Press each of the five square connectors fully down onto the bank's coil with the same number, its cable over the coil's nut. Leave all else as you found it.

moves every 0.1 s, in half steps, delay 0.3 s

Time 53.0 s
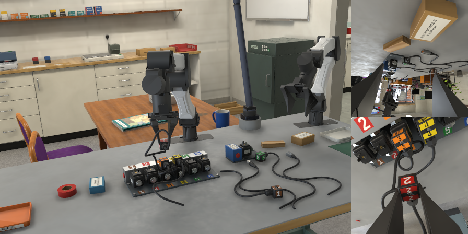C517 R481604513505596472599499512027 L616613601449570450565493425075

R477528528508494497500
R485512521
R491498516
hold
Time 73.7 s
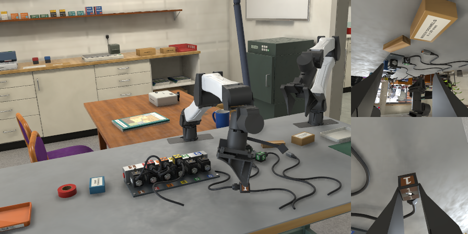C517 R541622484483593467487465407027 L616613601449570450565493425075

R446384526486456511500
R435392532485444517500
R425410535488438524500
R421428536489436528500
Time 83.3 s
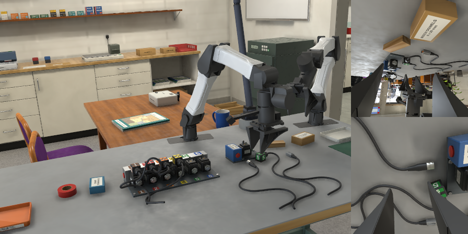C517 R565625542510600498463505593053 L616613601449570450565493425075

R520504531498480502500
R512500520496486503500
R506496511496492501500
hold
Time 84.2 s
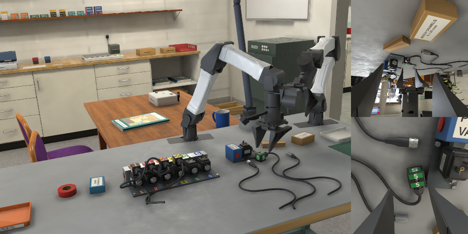C517 R573629554505600501443502582053 L616613601449570450565493425075

R495534517499500496500
R498538513502502498500
R497536509502502502500
R501524504502500502500
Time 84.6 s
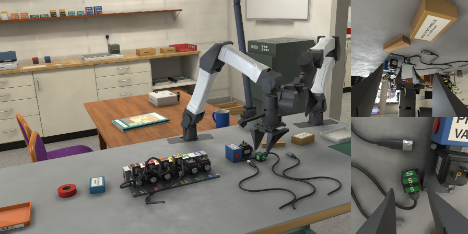C517 R571632557505600501443502582048 L616613601449570450565493425075

R499520506504500501497
hold
R499516508505500503460
R499514506503500504460
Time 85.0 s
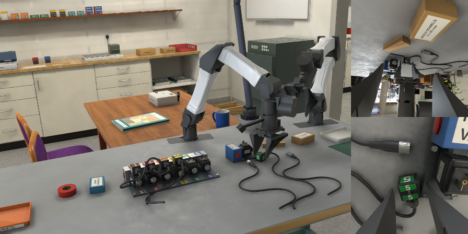C517 R571636557506600501444503582048 L616613601449570450565493425075

R499512504502500502473
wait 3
R504476499498498498500
R511438494491494494500
R522396484481492485500
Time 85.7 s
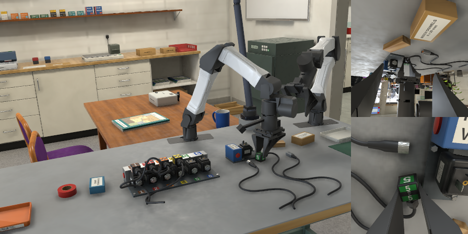C517 R571637557506600501443502582027 L616613601449570450565493425075

R533368470471492475500
R544358448461496464500
R548360429452500458500
R549360420448500456500
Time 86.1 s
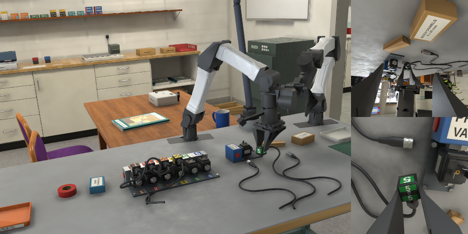C517 R572627556509599496442508581027 L616613601449570450565493425075

R544354415445502455500
R532340417443504453500
R521324423441506452500
R509310437441506452500
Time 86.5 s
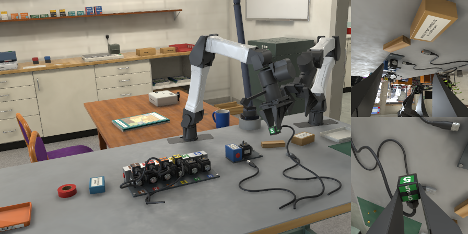C517 R581604544533590471447543573027 L616613601449570450565493425075

R497308448441508453500
R474328454446512461500
R449356454454518468500
R418398447466524478500
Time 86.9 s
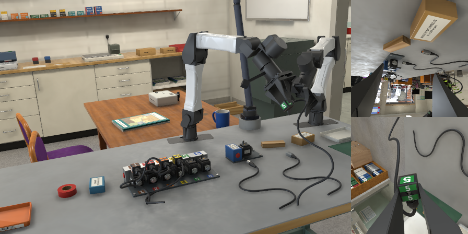C517 R585577532553563443466577554027 L616613601449570450565493425075

R392438438477532486500
R369470434488538492500
R354486434493540493500
R346492442495542493500
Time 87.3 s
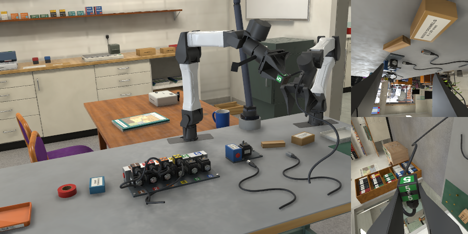C517 R575555523554538425486592536027 L616613601449570450565493425075

R351496449497540494500
R366514456505536495500
R382536462516532497500
R406574472534528496500
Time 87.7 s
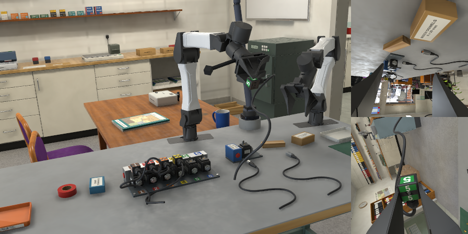C517 R549556510534536413497593538027 L616613601449570450565493425075

R429602480550526495500
R449614497561524491500
R458614514567524490500
R461606533569528490500
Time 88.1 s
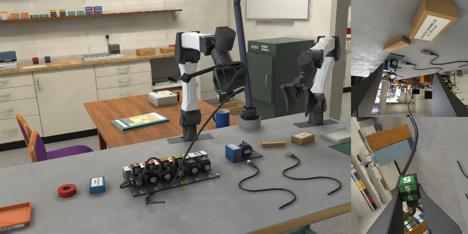C517 R528567505517549415507586551027 L616613601449570450565493425075

R462600549571532490500
R461588554565540489500
R459580554561548487500
R459572546551556487500
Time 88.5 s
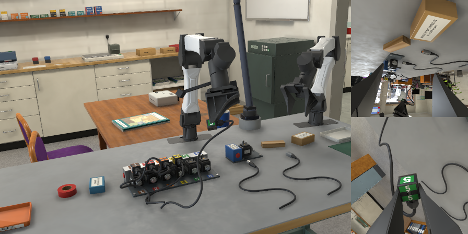C517 R520589509509582443522554581027 L616613601449570450565493425075

R464564539542562486500
R465556534536568488500
R467550534535570490500
R470548538531568493500
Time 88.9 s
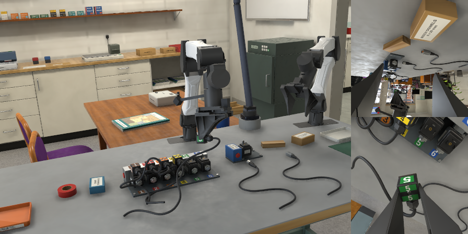C517 R513604519504597475552519583027 L616613601449570450565493425075

R473546541526564496500
R478532534514554498500
R481522530504544497500
R485510521498532498500
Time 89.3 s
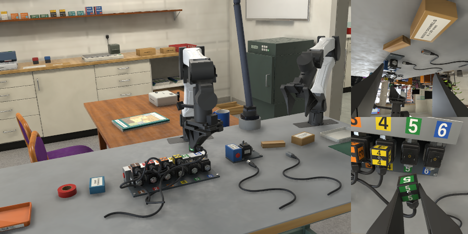C517 R508614526503600494584500555027 L616613601449570450565493425075

R489498516496520499500
R494492509496512499500
hold
hold
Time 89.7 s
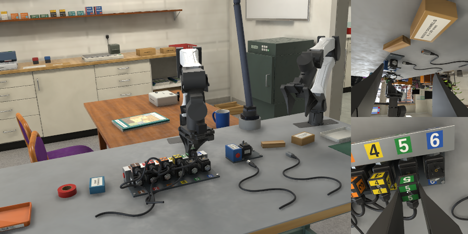C517 R505619531503600498595498532027 L616613601449570450565493425075

hold
R496502503500504500500
R496510503500506502500
R497514505
R497518505502504502500
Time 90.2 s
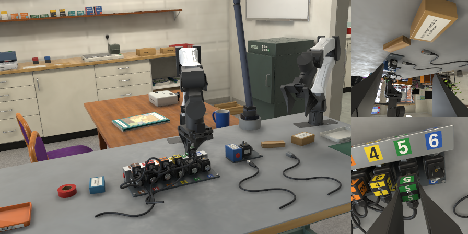C517 R505619531503600497595498530027 L616613601449570450565493425075

R499522504504502501500
R498524502
R496526503
R496526503506502501500
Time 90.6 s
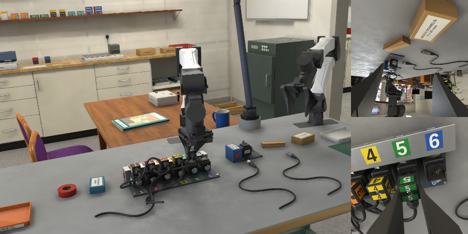C517 R505621531503600497596498529027 L616613601449570450565493425075

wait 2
R499522506508500501500
R498518511511498502500
R497518515513498502500
R495518515514498502500
R497514519513498502500
R496514521513500504500
R498518513511500502500
R499522506508500501500
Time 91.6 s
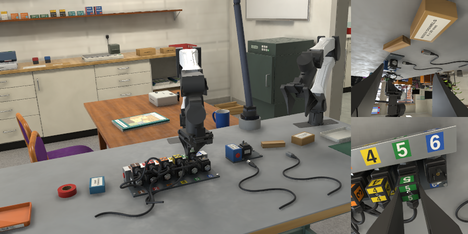C517 R505622532503600499595497530027 L616613601449570450565493425075

R501522504
hold
R499520506
hold
R499524504
R502538502506500499500
R506556499
R506584501510500498500
R507604503514500498500
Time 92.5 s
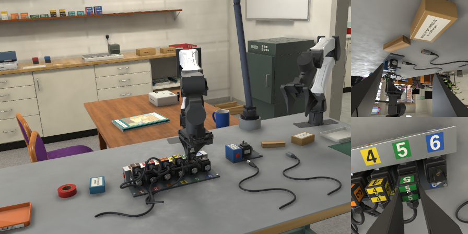C517 R505622532503600499595497530027 L616613601449570450565493425075

R507620505515500495500
R507624507517500495500
R500500500500500500500
hold
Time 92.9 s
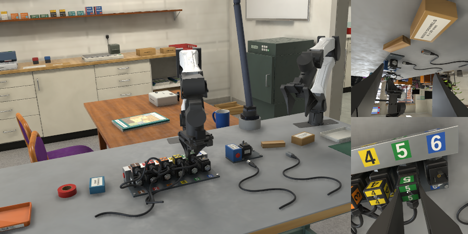C517 R505625531503600499595497530027 L616613601449570450565493425075

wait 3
R502500500498500500500
R500496502
R498488502496502501500
R500482502
R502492502
R504504499498500498500
R500506500
hold
hold
R504504501498500500517
hold
R500506500
hold
